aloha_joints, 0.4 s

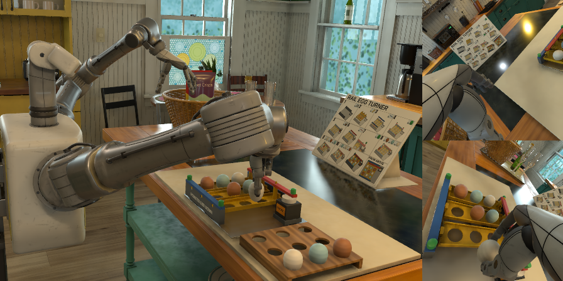R joints 111 78 -100 125 109 -40 4, 568 -172 118, 0 -1 -100, 50 87 -1, 23, tips 14 23 134, 16 76 136, 7 48 68, -12 47 60. L joints 68 88 -22 117 100 -90 31, 543 360 296, 0 0 -100, -94 34 0, 104, tips 9 10 133, 25 -112 135, 6 -113 135, -11 -113 131. Torso joints 570. Base. Camera -71 -1136 561, 44 86 -27, 89 -44 4
[1.195, 1.539, -0.383, 2.036, 1.744, -1.576, 0.549, 1.00, 0.009, 0.010, 0.133, 0.025, -0.112, 0.135, 0.006, -0.113, 0.135, -0.011, -0.113, 0.131, 1.938, 1.368, -1.737, 2.182, 1.897, -0.692, 0.063, 0.22, 0.014, 0.023, 0.134, 0.016, 0.076, 0.136, 0.007, 0.048, 0.068, -0.012, 0.047, 0.060, 0.570, 0.000, 0.000, 0.000]

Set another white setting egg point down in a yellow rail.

[1.191, 1.540, -0.381, 2.039, 1.743, -1.571, 0.549, 1.00, 0.009, 0.010, 0.133, 0.025, -0.112, 0.135, 0.006, -0.113, 0.135, -0.011, -0.113, 0.131, 2.020, 1.219, -1.761, 2.304, 1.654, -0.623, 0.476, 0.07, 0.014, 0.038, 0.131, 0.018, 0.061, 0.131, 0.007, 0.048, 0.068, -0.012, 0.047, 0.060, 0.571, 0.000, 0.000, 0.000]
